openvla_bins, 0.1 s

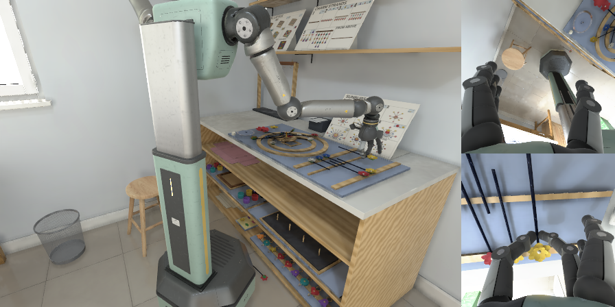R 624 5 1117, 10 89 44, 85 -31 43, 0, tips 0 -11 145, 23 77 145, 0 7 147, -23 78 145. L -218 -598 1437, 1 92 38, 84 19 -50, 126, tips 0 76 145, 23 -74 147, 0 -74 147, -23 -74 147. Base. Camera 1308, -2 -92 -38

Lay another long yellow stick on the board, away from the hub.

131 135 122 128 130 130 0 128 128 128 128 128 128 128 128 128 128 128 128 128 128 128 128 128 128 255 128 128 128 128 128 128 128 128 128 128 128 128 128 128 128
